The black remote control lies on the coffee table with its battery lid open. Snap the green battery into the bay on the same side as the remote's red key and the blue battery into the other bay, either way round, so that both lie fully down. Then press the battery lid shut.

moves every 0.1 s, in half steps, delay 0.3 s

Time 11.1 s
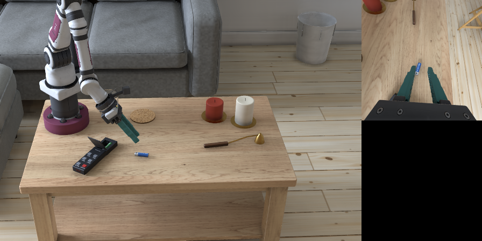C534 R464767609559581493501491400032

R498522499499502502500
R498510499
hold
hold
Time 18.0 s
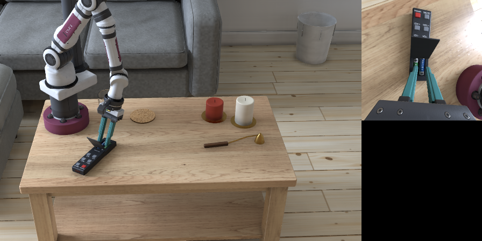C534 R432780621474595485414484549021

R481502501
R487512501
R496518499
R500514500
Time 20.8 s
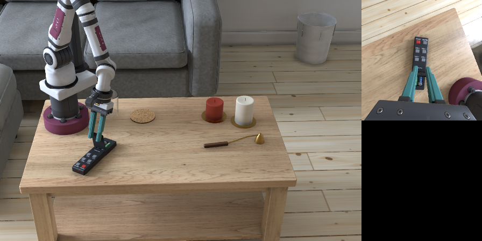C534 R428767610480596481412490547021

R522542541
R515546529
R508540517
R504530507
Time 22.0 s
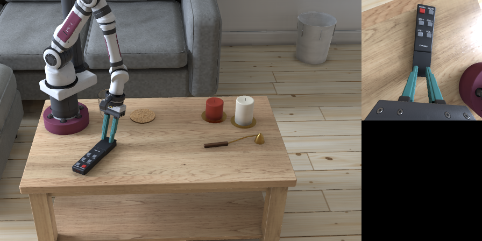C534 R436780624480596481412490547021

R498422499
R498450499
R498484499499500502500
hold
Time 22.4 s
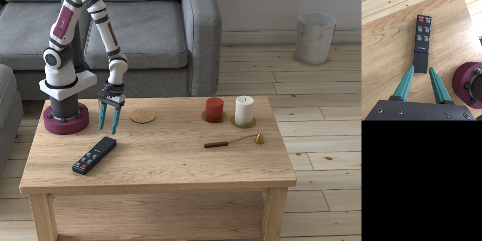C534 R436767624480596481412491547047

hold
hold
hold
hold
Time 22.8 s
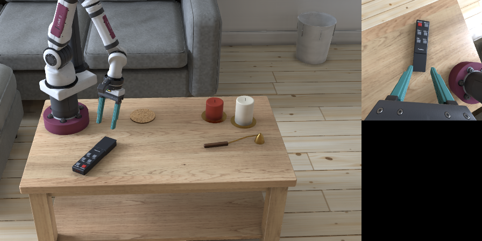C534 R436763624480596481412491547048

hold
hold
hold
hold
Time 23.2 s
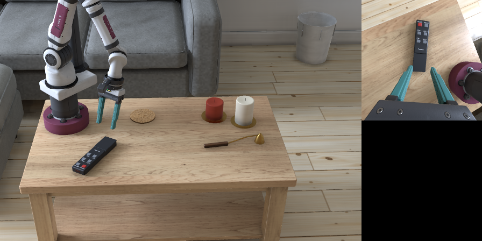C534 R436763624480596481412491547048

hold
hold
hold
hold
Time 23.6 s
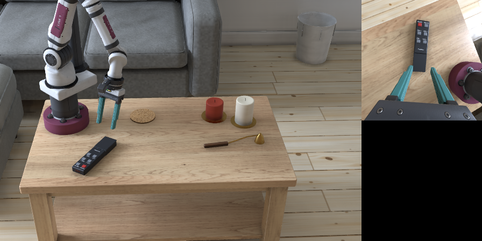C534 R436763624480596481412491547048

done
